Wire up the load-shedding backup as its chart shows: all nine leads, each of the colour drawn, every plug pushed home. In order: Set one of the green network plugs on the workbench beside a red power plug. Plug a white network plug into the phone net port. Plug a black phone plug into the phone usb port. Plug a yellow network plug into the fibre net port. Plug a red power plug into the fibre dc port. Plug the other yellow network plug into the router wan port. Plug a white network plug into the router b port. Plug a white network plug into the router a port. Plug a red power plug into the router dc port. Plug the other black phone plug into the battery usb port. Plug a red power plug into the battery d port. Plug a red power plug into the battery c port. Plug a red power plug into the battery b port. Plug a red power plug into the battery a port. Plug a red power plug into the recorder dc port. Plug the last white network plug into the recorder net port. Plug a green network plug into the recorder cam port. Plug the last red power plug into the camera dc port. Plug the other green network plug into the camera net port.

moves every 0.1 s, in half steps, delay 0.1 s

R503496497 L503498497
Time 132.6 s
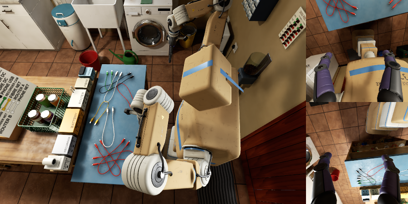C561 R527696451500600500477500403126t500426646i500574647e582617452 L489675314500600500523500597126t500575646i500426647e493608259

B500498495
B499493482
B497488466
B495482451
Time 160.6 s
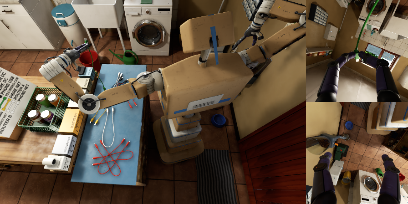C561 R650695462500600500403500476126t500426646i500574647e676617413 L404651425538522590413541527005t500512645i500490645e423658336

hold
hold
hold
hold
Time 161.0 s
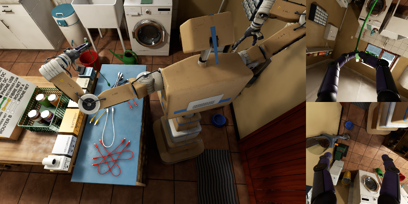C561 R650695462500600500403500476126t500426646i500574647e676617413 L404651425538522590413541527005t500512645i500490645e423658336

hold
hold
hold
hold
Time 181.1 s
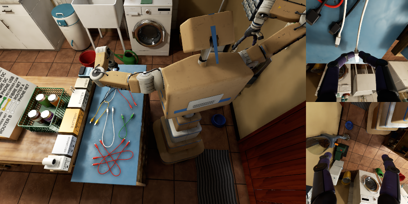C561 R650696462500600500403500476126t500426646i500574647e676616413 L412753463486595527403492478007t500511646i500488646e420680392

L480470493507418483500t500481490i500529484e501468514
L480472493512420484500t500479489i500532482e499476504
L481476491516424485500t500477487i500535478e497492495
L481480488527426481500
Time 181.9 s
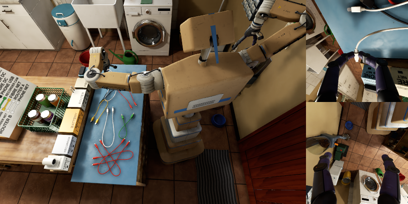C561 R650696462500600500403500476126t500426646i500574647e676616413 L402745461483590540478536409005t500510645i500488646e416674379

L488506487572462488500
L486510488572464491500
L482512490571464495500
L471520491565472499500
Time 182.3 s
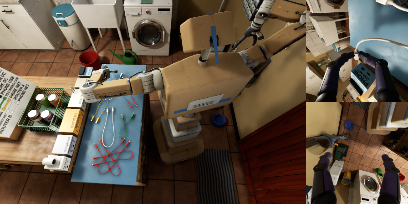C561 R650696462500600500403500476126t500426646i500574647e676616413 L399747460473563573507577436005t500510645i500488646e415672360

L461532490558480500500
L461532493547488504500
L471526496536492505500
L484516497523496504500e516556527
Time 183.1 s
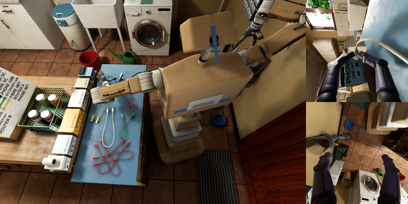C561 R650695462500600500403500476126t500426646i500574647e676616413 L389754459459522589515597483005t500510645i500488646e419692367

L496498499506502502500
L493500496509508502500
L491502495513516503500
L487502494519522503500
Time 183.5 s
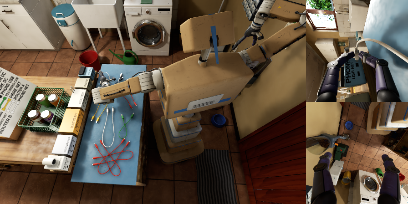C561 R650696462500600500403500476126t500426646i500574647e676616413 L388754459461519590514598486006t500511645i500488646e420694368

L486500495519522503500
L490500494514518502500t500489496
L497500495t500490496
L501498496502502501500
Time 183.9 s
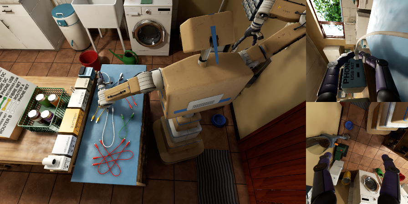C561 R650695462500600500403500476126t500426646i500574647e676616413 L385755458476507597511599496006t500511645i500488646e426705371

L501496498502500501500
hold
hold
hold
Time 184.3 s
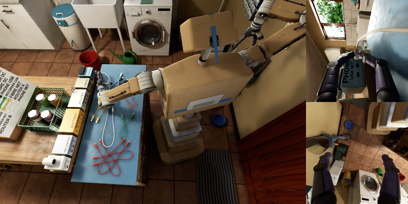C561 R650696462500600500403500476126t500426646i500574647e676616413 L385755458477506597510599497007t500511646i500488646e427707371

L497498497
L493498496500504500500
L490498496499504502500
L491498498499504502500
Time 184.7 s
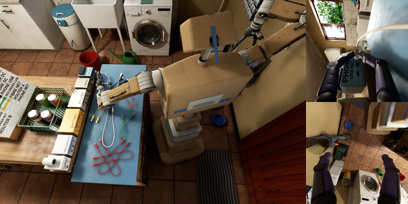C561 R650696462500600500403500476126t500426646i500574647e676616413 L384755458478506597510599496007t500511646i500488646e428709372

L490498499500502503500
L490498499500500503500
L490498499502500504500
L492498501502500504500
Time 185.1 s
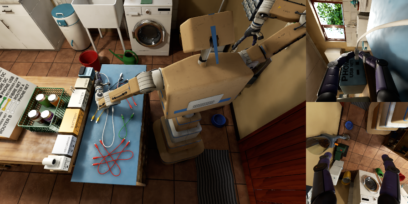C561 R650696462500600500403500476126t500426646i500574647e676616413 L381755458479506598508600496007t500511646i500488646e431712374

L493500499500498503500
L494498498500498503500
L494500498
L494500498500500503500
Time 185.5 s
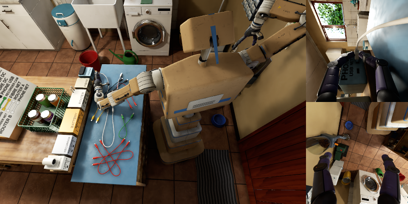C561 R650696462500600500403500476126t500426646i500574647e676616413 L380756458479505598506600496007t500511646i500488646e435717377

L494498498499500504500
L493496499496500505500t500487494i500520490
L492496501t500484493i500523488
L490496499t500482491i500527486
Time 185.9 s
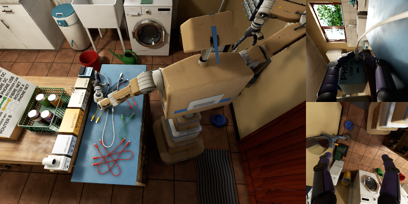C561 R651696462500600500403500476126t500426646i500574647e676616413 L379756458480506598504600494006t500511646i500488646e436718378

L489496501499498502500t500480489i500530483
L486496501497498503500t500478488i500533480
L484496500497498503500t500477488i500534479
L498500499500500500500
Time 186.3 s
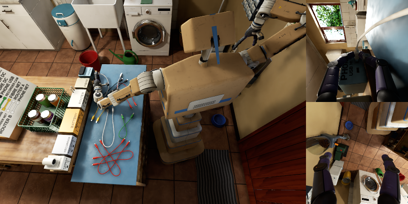C561 R651696462500600500403500476126t500426646i500574647e676616414 L379756458480507598502600493005t500510645i500488646e436717378

L497498500500498500500
hold
hold
hold
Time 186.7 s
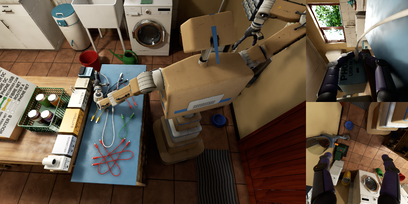C561 R651696462500600500403500476126t500426646i500574647e676616414 L379756458479508598502600492005t500510645i500488646e436717378

hold
L501494498500498503500
L504494495e482482484
L508494494e477476480
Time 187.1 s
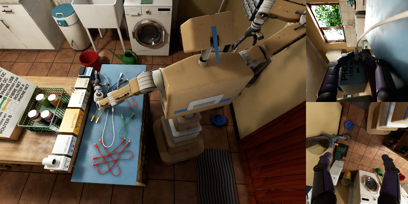C561 R650696462500600500403500476126t500426646i500574647e676616414 L379756458479508597501600492005t500510645i500488646e435717378

L511496491t500483491i500527485e480478483
Lt500489495i500519491
L505496497t500491496i500516493
Lt500490496
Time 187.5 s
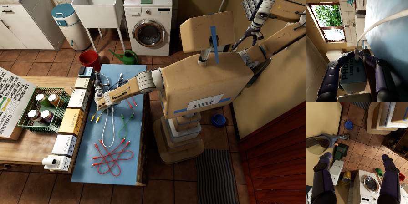C561 R650696462500600500403500476126t500426646i500574647e676616413 L380756457478508597501600492006t500511645i500488646e431713374

hold
L501496498
R501504498e500506503 L501494498e486488495
R501514498e500516503 Le472480489
R503522497e500526503 Le468480485
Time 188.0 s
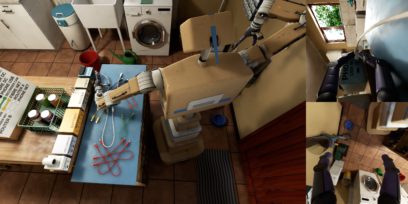C561 R650696462500600500403500476126t500426646i500574647e676617413 L381756457479508597501600492007t500511646i500488646e430712374

R503528497e500532503 Le468482485
R501530498e500534503 Le472486486
R501528498e500532503 L501496498e478492489
R503522497e500526503 Le484496491
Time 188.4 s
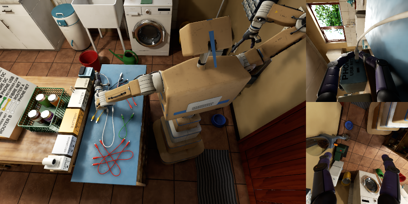C561 R650702462500600500403500476126t500426646i500574647e676623414 L381756457478508597501600492007t500511646i500488646e424708371

R503512497e500516503
R501504498
hold
hold
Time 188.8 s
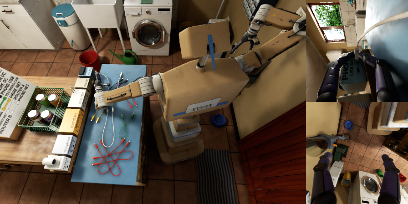C561 R650705462500600500403500476126t500426646i500574647e677627414 L381756457478508597501600492007t500511646i500488646e421707369

hold
L501498498501498496500
L500496500504494490500
L497494500504492490500
L497496500
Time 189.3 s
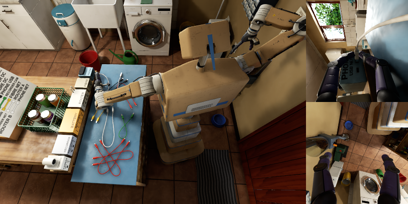C561 R650706462500600500403500476126t500426646i500574647e677627414 L380756457477507597505600494007t500511646i500488646e421707369

L496496499502498501500
L496498499502500504500
L496498499500500503500
L496498499496500505500
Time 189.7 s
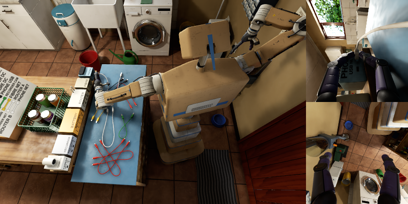C561 R650706462500600500403500476126t500426646i500574647e677627414 L379756457475506597506600495007t500511646i500488646e422708369

L496498499493500505500
L494498500497500503500t500487494i500519491
L493498499t500484492i500523488
L493496499t500482491i500526486
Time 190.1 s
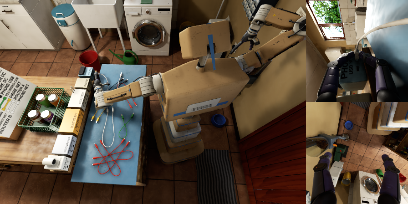C561 R650706462500600500403500476126t500426646i500574647e677627414 L378756457475508597503600492006t500511646i500488646e421708370

L493496499t500480489i500529483
L493496499499500502500t500478488i500532481
L492496501496498502500t500477487i500534479
L490496499493498502500
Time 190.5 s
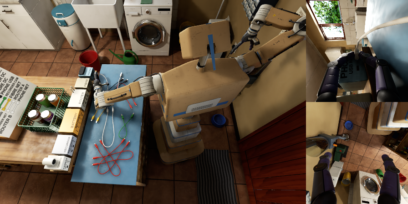C561 R650706462500600500403500476126t500426646i500574647e677627414 L378756457475508597503600492005t500511645i500488646e422708370

L489496501
L487496499500500500500
L484496500503498500500
L484498500506498500500
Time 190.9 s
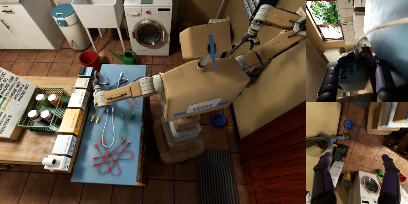C561 R651706462500600500403500476126t500426646i500574647e677627414 L377756458476511596502599490005t500510645i500489645e421707370

L484498500
hold
hold
L496496499498498499500t500480490i500529484
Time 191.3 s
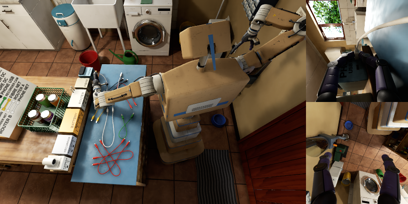C561 R651706462500600500403500476126t500426646i500574647e677627414 L376756458475509597503600492005t500510645i500489645e422709371

L498494499495498496500t500491497i500513495
L497494497491500495500t500501500i500499500
L498492496488500495500t500503500i500497500
L499492489487500497500t500503499i500497500
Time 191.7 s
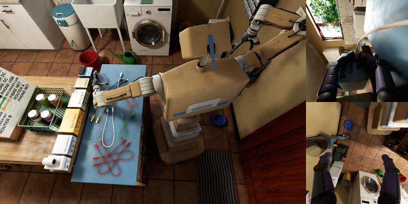C561 R650706462500600500403500476126t500426646i500574647e677627414 L376756458475512596505599488007t500512646i500488646e420705369

L504490480486502498500
L510486474477502499500i500499500
L514480472469502502500t500502500i500499500
L517476478465504504500t500502501
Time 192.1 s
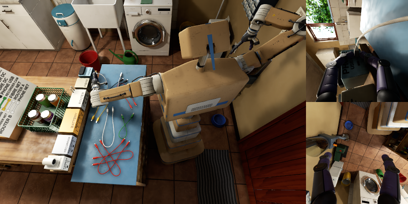C561 R650706462500600500403500476126t500426646i500574647e677627414 L376755454476524594507597476013t500515645i500485646e417694364

L518472486463504505500t500502501i500499501
L518468492460504510500i500499501
L519468493455504511500
L521468494448504508500t500501500i500499500
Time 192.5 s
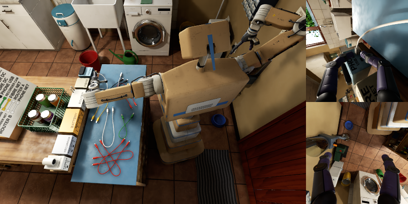C561 R650706462500600500403500476126t500426646i500574647e677627414 L380751451475547585501588452016t500517646i500484646e416679355

L521470497441502507500t500502500i500498500
L523470501437500506500
L524472505435500504500i500499500
L522476506442500502500t500501500i500499500
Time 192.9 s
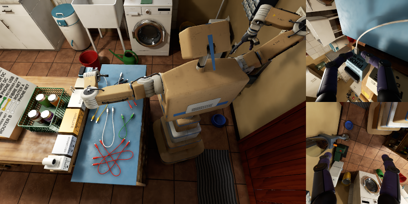C561 R650706462500600500403500476126t500426646i500574647e677627414 L384746450473575561495562422020t500519646i500482647e416676356

L517484505455498500500
L514490502466498499500e503506588
L516492503470500501500e505486579
Re500500503 L517492505472500502500e509464577
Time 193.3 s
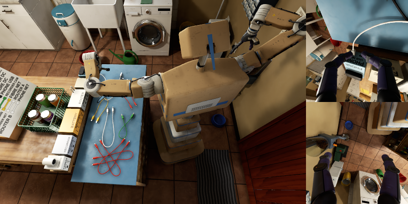C561 R650706462500600500403500476126t500426646i500574647e677627414 L387742450472590533494533406021t500519646i500481647e415680375

Re498498506 L516490506472500502500e515446577
L517488502472512505500e519442567
L528490495469536508500e516456546
L542496489473558506500e508468518
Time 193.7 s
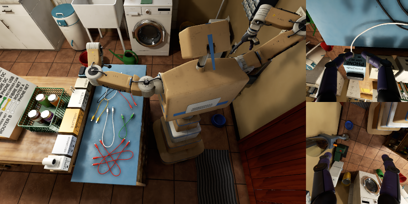C561 R650706462500600500403500476126t500426646i500574647e677627414 L390741451471595516489513401021t500519646i500481647e417671389

L547504486485572505500e497474479
L544510483496578502500e490488451
L544510483498582499500
L543510484500578497500
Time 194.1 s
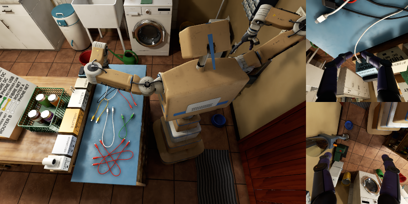C561 R650706462500600500403500476126t500426646i500574647e677627414 L399742448475595517443500418021t500519646i500481647e417666385

L542508486501578498500
L542508486501580498500
L542508486501582498500
L542510486500582500500
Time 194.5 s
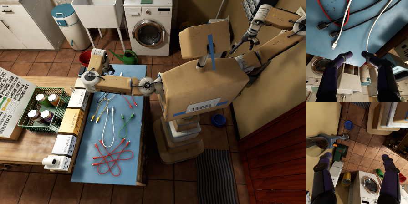C561 R650706462500600500403500476126t500426646i500574647e677627414 L409745446489595528407500463021t500519646i500481647e415670374

L542510486500580500500
L543508487498580499500
L542508489498582499500
L539508489500578500500
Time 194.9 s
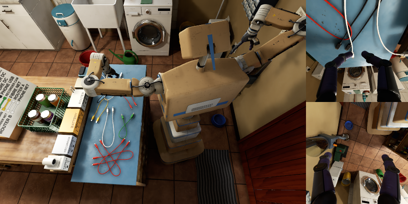C561 R650706462500600500403500476126t500426646i500574647e677627414 L418747443507595529402500522021t500519646i500481647e415672370

L536508489501568498500
L529504491501556498500
L522502493500540500500
L515500495500524500500
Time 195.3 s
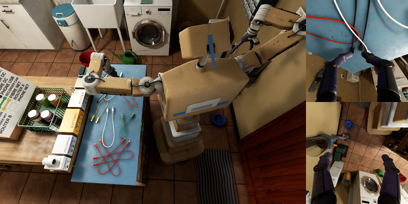C561 R650706462500600500403500476126t500426646i500574647e677627414 L426749441520595523425500566021t500519646i500481647e415672373

L507498498500510500500
L501498498
hold
L501498498500500500500
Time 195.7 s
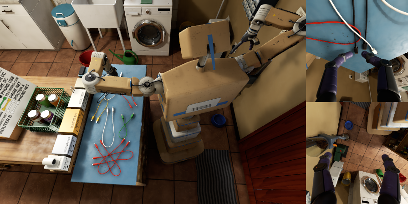C561 R650706462500600500403500476126t500426646i500574647e677627414 L427750441523595520433500574021t500519646i500481647e415671375

L506502500
L514514502502498501500
L523528507505496504500t500501500i500499500
L532542509506494505500e500504506
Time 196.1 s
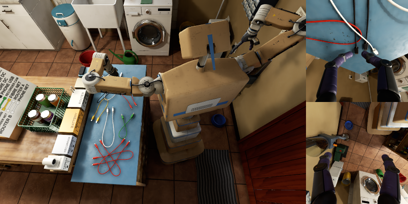C561 R650706462500600500403500476126t500426646i500574647e677627414 L429752442522595521433500574021t500519646i500481647e415672375

L533546511506494505500
L527538508505496504500
L519528503
L508518499498498499500
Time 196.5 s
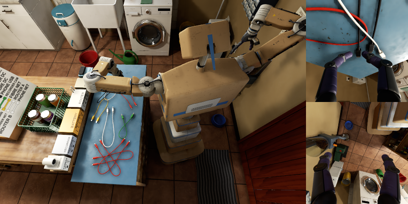C561 R650706462500600500403500476126t500426646i500574647e677627414 L435762444518595524430495572023t500520646i500481647e415673377

L501512498495498496500
L500510497494500495500
L500508497t500498500i500504499
L497502500498500499500t500493498i500511497
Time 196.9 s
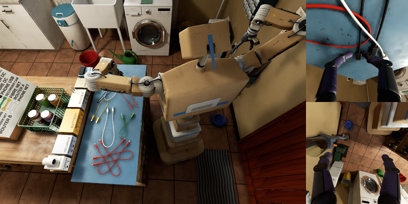C561 R650706462500600500403500476126t500426646i500574647e677627414 L435765444521596521430499571023t500521646i500481646e415674380

L496502502i500512496
Lt500492497i500511496
Lt500493498i500509497
Lt500493498i500510497
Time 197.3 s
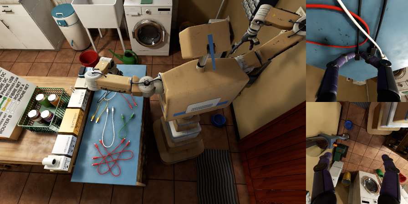C561 R650706462500600500403500476126t500426646i500574647e677627414 L435765445521596521430500571011t500516644i500488644e415674381

Lt500492498i500511496
Lt500491497i500512495
Lt500489496i500514494
Lt500488496i500515494
Li500516493
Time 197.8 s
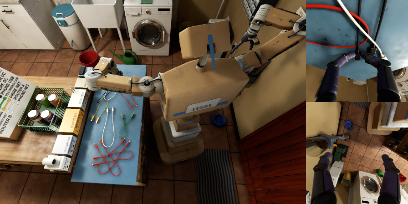C561 R650706462500600500403500476126t500426646i500574647e677627414 L435765445521596521430500571010t500515645i500489645e415674381

Lt500487495i500518492
L501498496t500486494i500519491
L501484496t500485494i500520490
L500468497500498500500t500484493i500522489
